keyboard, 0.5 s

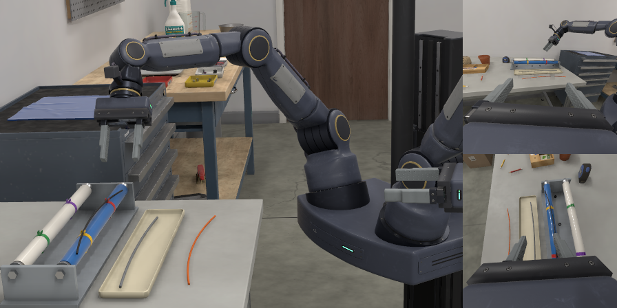R -246 420 1498, -7 78 -62, -99 0 11, 55. L 265 429 1258, -94 7 35, 35 2 94, 110. Camera 1458, -1 28 96, 100 5 0

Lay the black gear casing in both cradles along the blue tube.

esc
